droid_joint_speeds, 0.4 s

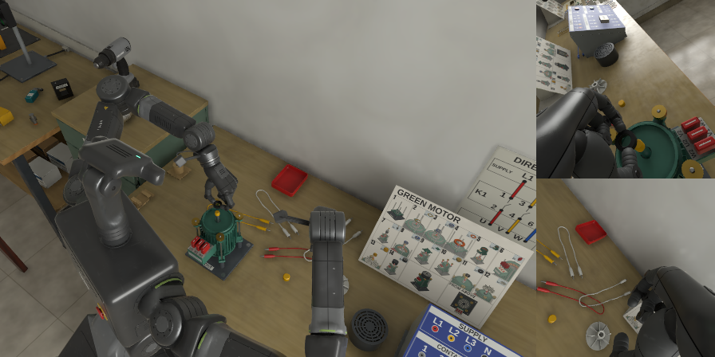R joints 136 69 -104 114 107 -71 13, 418 -253 351, 0 0 -100, 82 57 0, 21, tips 16 22 107, 17 71 107, 7 44 74, -10 40 66, -21 39 59. L joints 116 48 -102 124 119 -49 -2, 325 53 242, -21 -6 -98, -28 96 0, 11, tips 18 -28 106, 18 -64 108, 6 -45 64, -10 -41 58, -21 -41 52. Torso joints 263. Base. Camera -84 -583 1225, 46 48 -75, 76 -65 5

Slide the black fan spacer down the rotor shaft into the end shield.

[0.00, 0.00, 0.00, 0.00, 0.00, 0.00, 0.00, 0.78, 0.000, 0.000, 0.000, 0.000, 0.000, 0.000, 0.000, 0.000, 0.000, 0.000, 0.000, 0.000, 0.000, 0.000, 0.000, -0.04, -0.04, 0.01, 0.02, -0.02, 0.02, -0.01, 1.00, 0.000, 0.000, 0.000, 0.000, 0.000, 0.000, 0.000, 0.000, 0.000, 0.000, 0.000, 0.000, 0.000, 0.000, 0.000, -0.001, 0.000, 0.000, 0.000]
